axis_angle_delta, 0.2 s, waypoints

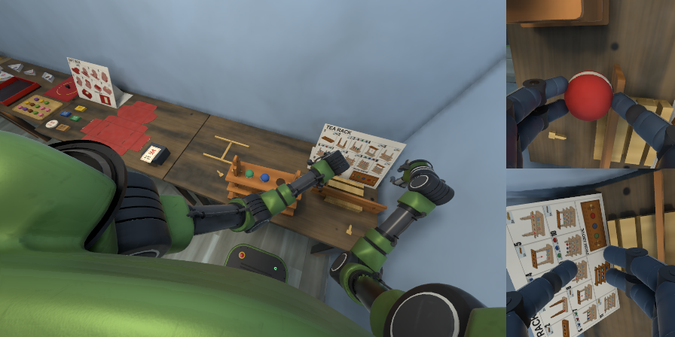R 626 -448 1089, 45 -14 -88, -88 13 -46, 24, tips 0 -21 146, 12 20 147, -12 20 147. L 554 -153 978, -9 0 -100, 99 -7 -9, 37, tips 0 27 145, 12 -28 146, -12 -27 146. Base. Camera 98 20 1720, 48 17 -86, 33 -94 0

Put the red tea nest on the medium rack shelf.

right position: 0.0 0.0 0.0; gripper: 2.4; thumb: 0.0 0.0 0.0; index: 0.0 0.0 0.0; middle: 0.0 0.0 0.0
left position: 2.5 4.2 4.2; rotation: -0.28 -0.21 0.94 4.3; gripper: 2.2; thumb: 0.0 -0.9 -0.3; index: 0.0 0.7 -0.2; middle: 0.0 0.6 -0.2
base: 0.0 0.0 0.0
